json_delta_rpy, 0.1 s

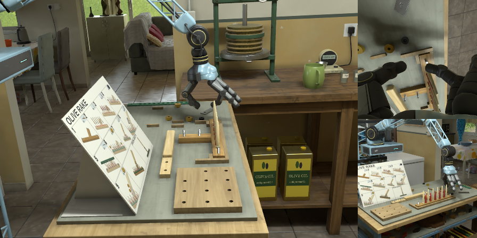R 847 215 88, 9 -1 -100, 96 -25 9, 42, tips 0 -37 161, 30 125 157, 0 28 160, -30 125 157. Base. Camera 835 -1228 565, -6 94 -34, 100 5 -5

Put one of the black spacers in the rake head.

{"arm": {"position": {"x": -2.3, "y": 4.7, "z": -1.8}, "rotation": {"roll": -0.1, "pitch": -0.1, "yaw": -0.4}, "grip": 0.22, "thumb": {"thumb_x": 0.0, "thumb_y": 1.4, "thumb_z": 0.0}}}
